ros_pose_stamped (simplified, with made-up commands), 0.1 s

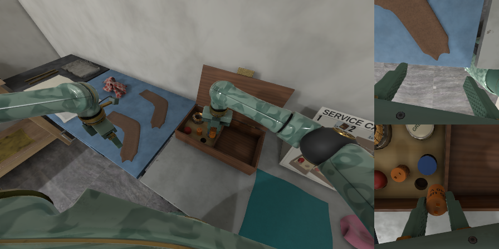R 495 -12 134, -1 -2 -100, -4 -100 2, 28. L 324 379 174, 0 1 -100, -43 -90 -1, 88. Base. Head 14 52. Camera 132 19 609, 60 16 -78, 25 -97 0
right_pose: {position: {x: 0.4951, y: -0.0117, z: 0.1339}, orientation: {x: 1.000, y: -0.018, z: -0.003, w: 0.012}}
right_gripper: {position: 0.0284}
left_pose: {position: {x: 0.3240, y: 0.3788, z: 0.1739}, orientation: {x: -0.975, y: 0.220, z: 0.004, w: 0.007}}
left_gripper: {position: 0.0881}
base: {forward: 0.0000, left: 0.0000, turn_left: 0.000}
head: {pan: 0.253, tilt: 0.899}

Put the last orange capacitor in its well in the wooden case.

right_pose: {position: {x: 0.4972, y: 0.0196, z: 0.1160}, orientation: {x: 1.000, y: -0.018, z: 0.000, w: 0.009}}
right_gripper: {position: 0.0004}
left_pose: {position: {x: 0.3240, y: 0.3789, z: 0.1737}, orientation: {x: -0.975, y: 0.220, z: 0.003, w: 0.006}}
head: {pan: 0.253, tilt: 0.898}
